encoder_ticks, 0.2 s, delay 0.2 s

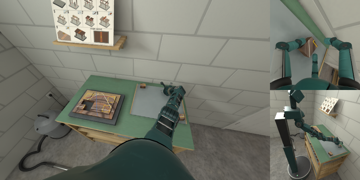R joints 23 51 36 41 -70 27, 750 -195 65, 76 -19 -63, 9 -92 39, 61, tips 0 -39 152, 33 19 153, -34 20 153. Torso joints 691. Base. Camera 107 15 733, 64 13 -76, 20 -98 0
2312,2625,2460,2509,1252,2351,61,0,-39,152,33,19,153,-34,20,153,691,0,0,2048

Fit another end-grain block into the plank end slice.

2312,2634,2420,2516,1275,2330,61,0,-39,153,33,20,153,-34,20,153,691,0,0,2048
